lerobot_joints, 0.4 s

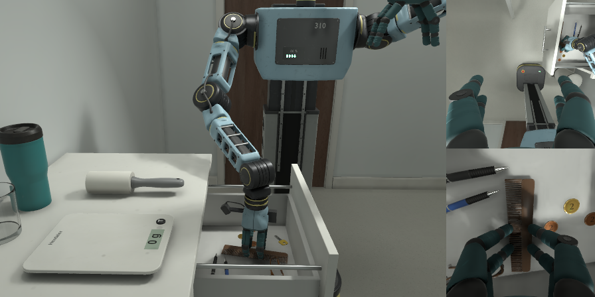R joints 40 18 -60 53 -133 70 42, 507 -175 24, 0 0 -100, -98 21 0, 22, tips 19 -19 130, 19 19 130, -19 19 130, -19 -19 130. L joints 124 42 -94 99 -62 104 -30, 426 159 552, 0 0 -100, 0 -100 0, 112, tips 19 66 131, 19 -66 131, -19 -66 131, -19 66 131. Torso joints 719. Camera 1282 -238 592, -94 -2 -34, -3 100 0
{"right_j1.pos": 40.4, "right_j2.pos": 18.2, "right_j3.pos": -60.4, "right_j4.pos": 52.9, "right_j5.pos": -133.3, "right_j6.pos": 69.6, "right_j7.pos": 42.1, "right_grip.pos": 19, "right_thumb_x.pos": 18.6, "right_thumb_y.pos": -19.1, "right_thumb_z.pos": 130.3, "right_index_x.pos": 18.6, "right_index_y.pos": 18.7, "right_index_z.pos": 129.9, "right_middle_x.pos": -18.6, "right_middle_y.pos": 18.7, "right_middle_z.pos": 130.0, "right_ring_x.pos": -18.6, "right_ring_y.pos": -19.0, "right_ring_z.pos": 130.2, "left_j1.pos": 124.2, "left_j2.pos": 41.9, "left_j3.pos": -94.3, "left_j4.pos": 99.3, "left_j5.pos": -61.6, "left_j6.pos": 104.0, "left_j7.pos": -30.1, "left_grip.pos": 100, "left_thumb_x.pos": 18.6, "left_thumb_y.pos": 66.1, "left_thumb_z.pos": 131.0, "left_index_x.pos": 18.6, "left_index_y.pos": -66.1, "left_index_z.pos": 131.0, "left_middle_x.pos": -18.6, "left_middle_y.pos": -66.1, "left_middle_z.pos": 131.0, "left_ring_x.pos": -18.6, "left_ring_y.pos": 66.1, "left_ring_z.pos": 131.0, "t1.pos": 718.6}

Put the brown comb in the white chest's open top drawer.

{"right_j1.pos": 40.5, "right_j2.pos": 16.1, "right_j3.pos": -60.7, "right_j4.pos": 48.4, "right_j5.pos": -133.3, "right_j6.pos": 67.3, "right_j7.pos": 40.5, "right_grip.pos": 6, "right_thumb_x.pos": 18.6, "right_thumb_y.pos": -14.0, "right_thumb_z.pos": 129.0, "right_index_x.pos": 18.6, "right_index_y.pos": 8.9, "right_index_z.pos": 126.7, "right_middle_x.pos": -18.6, "right_middle_y.pos": 9.0, "right_middle_z.pos": 126.8, "right_ring_x.pos": -18.6, "right_ring_y.pos": -8.9, "right_ring_z.pos": 126.9, "left_j1.pos": 124.2, "left_j2.pos": 41.9, "left_j3.pos": -94.3, "left_j4.pos": 99.2, "left_j5.pos": -61.6, "left_j6.pos": 104.0, "left_j7.pos": -30.1, "left_grip.pos": 100, "left_thumb_x.pos": 18.6, "left_thumb_y.pos": 66.1, "left_thumb_z.pos": 131.0, "left_index_x.pos": 18.6, "left_index_y.pos": -66.1, "left_index_z.pos": 131.0, "left_middle_x.pos": -18.6, "left_middle_y.pos": -66.1, "left_middle_z.pos": 131.0, "left_ring_x.pos": -18.6, "left_ring_y.pos": 66.2, "left_ring_z.pos": 131.0, "t1.pos": 718.6}
